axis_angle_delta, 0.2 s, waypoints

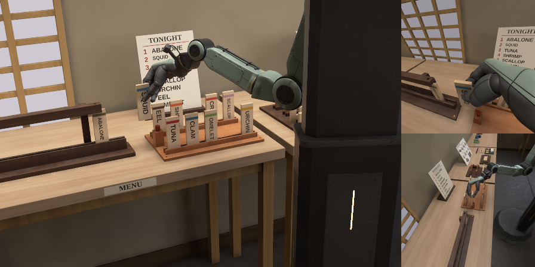R 418 555 197, -21 60 -78, 92 38 4, 4, tips 19 44 149, 28 65 150, 5 67 150, -16 59 145. Camera -1300 333 757, 92 2 -38, 1 -100 -4

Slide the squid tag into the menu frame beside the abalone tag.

position: -0.6 5.3 -1.3; rotation: 0.58 -0.53 -0.62 0.3; gripper: 0.0; thumb: 0.2 2.1 -0.7; index: -0.2 -1.3 -0.5; middle: 0.1 -0.7 -0.4; ring: 0.0 0.0 0.0
